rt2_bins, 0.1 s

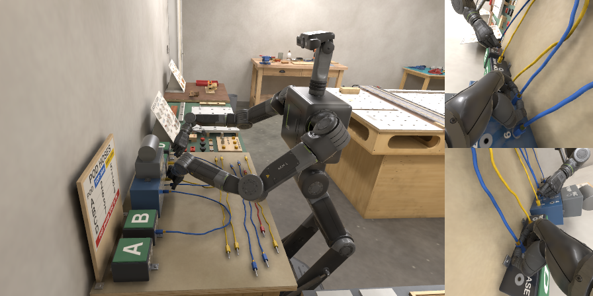R 578 -357 33, 51 3 -86, -5 100 1, 3, tips 18 34 106, 18 58 107, 7 45 62, -10 43 56, -22 42 51. L 576 -50 33, 42 -3 -91, 5 100 -1, 3, tips 18 -34 106, 19 -58 107, 6 -46 62, -10 -44 56, -22 -42 51. Base. Camera 483 1093 784, -10 -90 -43, -99 9 5

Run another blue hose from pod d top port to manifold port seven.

0 128 128 128 128 128 128 255 128 128 128 128 128 128 128 128 128 128 128 128 128 128 128 128 128 128 128 128 128 255 128 128 128 128 128 128 128 128 128 128 128 128 128 128 128 128 128 128
